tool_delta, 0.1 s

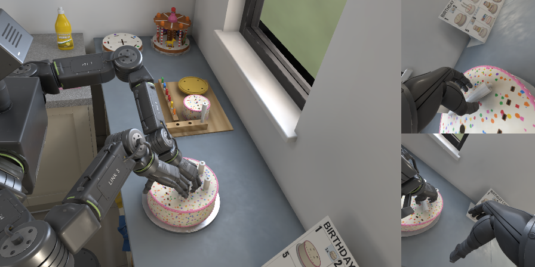R -2 728 579, 0 100 0, 99 0 16, 81, tips 13 -10 103, 18 89 104, 3 90 105, -11 90 102, -24 88 86. L 65 909 742, 5 99 9, -97 3 25, 32, tips 13 -17 104, 20 -61 105, 5 -61 105, -8 -34 56, -18 -33 50. Base. Camera 1909, 8 67 74, 99 -12 0

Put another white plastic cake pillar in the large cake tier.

R500500500500500500500 L508501500502478506500t500499500i500500500m500500500r500500500l500500499 B500500500
